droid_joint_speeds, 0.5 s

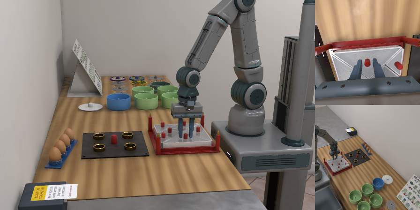R joints -13 7 7 142 -2 32 -68, 339 102 59, 0 0 -100, 100 0 0, 28. Torso joints 457. Base. Camera 672 1470 609, -15 -94 -30, -99 15 2

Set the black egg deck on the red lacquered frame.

[0.03, -0.09, 0.00, -0.09, 0.03, 0.18, -0.07, 0.68, 0.000, 0.000, 0.000, 0.000]
